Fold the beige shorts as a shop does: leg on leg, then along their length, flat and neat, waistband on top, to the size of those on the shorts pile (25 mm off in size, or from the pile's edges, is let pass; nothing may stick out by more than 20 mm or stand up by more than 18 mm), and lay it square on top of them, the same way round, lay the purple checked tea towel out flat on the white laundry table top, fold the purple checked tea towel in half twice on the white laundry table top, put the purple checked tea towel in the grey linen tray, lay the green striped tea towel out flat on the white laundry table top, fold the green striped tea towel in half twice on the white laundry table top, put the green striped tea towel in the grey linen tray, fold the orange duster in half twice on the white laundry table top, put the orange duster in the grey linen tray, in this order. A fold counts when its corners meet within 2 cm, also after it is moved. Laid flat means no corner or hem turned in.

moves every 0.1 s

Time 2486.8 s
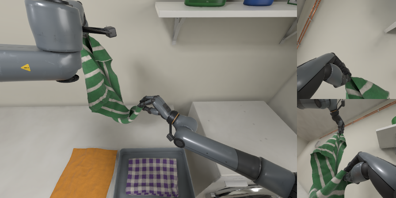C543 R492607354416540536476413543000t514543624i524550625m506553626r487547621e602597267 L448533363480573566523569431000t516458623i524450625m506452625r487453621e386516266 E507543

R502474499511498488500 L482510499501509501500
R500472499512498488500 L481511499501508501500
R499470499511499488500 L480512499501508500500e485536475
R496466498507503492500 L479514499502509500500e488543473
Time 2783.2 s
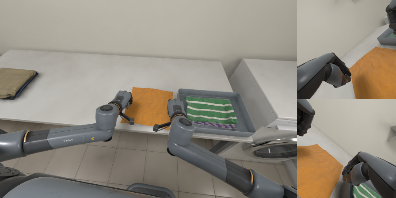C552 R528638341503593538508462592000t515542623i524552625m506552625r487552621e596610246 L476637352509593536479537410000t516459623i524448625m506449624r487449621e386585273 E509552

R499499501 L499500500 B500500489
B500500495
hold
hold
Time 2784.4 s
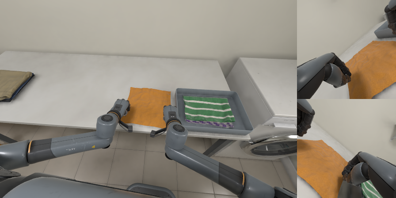C552 R523652341502593538504462593000t515542623i524552625m506552625r487552621e593612245 L472651350507593537483537409000t516459623i524448625m506449624r487449621e387590269 E509552

R495520499500498500500 L493520497500498500500e502505496
R494519500 L493520497e502506495
R495517500500499500500 L495518496500499500500
R496515499500499501500 L496515497500499500500
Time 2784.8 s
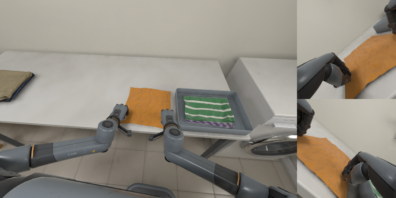C552 R521660341501593538502462593000t515542623i524552625m506552625r487552621e592613246 L469660348506593537485537408000t516459623i524448625m506449624r487449621e389592267 E509552

R498512499 L496511498
R498508500500499500500 L497507499500499501500
L499504499
Rt502508498i499494499m500498499r500496500
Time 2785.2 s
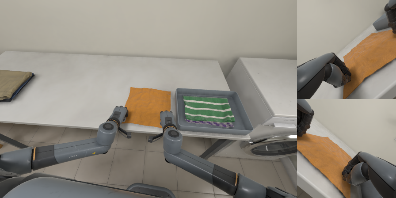C552 R520663341501593538501462593000t515542623i524552625m506552625r487552621e591614245 L468662348505593537486537408000t516459623i524448625m506449624r487449621e389594266 E509552

Rt503514495i499490497m500496498 L500500500t501496499i500503499m500502499r500504500
Rt503520493i499486495m500494497 Lt502490497i499507498m500503499
Lt502484494i499511496m500505498
R500500500 Lt503482493i499512495m500505497
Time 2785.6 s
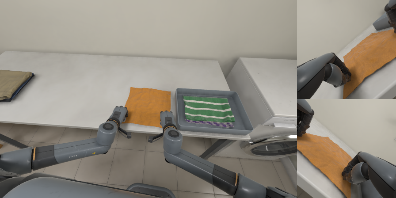C552 R520663341501593538501462593000t515545623i524551625m506552625r487548621e591614245 L468663348505593537486537408000t516457623i524449625m506450624r487452621e389594266 E509552

R500501500t504518493i499487495 L500500500i499511495
hold
R500502500 L500501500m500505498
Lt503485494i499510496m500504498r500498500
Rt505518493 L500501500t502489496i499508497m500504499
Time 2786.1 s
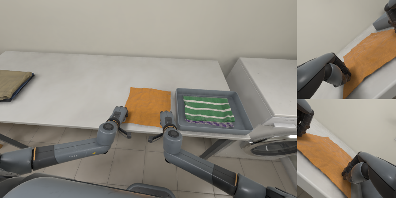C552 R520663341501593538501462593000t514545623i524550625m506553625r487548621e590614246 L468663348505593537486537408000t516457623i524448625m506450624r487452621e389594266 E509552

Lt502487495i499509496m500504498r500501500
L500501500t503484493i499511495m500505497r500501500
hold
hold
R500502500 Lt503485494
L500501501
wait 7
R500502498 L499501498
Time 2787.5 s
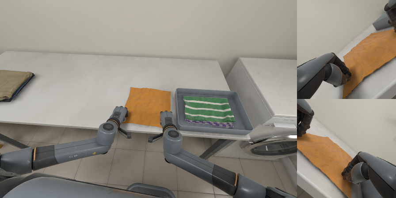C552 R520663341501593538501462592000t514545623i524551625m506553625r487548621e590614246 L468663348505593537486537408000t516456622i524448625m506450624r487452621e389594266 E509552

R500502496 L499501495
R500502494 L500501493t503485494
R500502493 L500501492
R499502493 L499501492
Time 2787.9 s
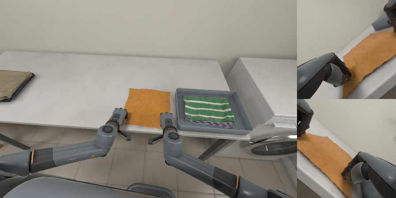C552 R520663338501592538501462592000t514545623i524551625m506553625r487548621e591614244 L467663345505593537486537408000t516456622i524448625m506450624r487452621e389594264 E509552

R499502494 L499501493
R500502494 L500501493
R500502494 L500501493
R500502493 L499501492
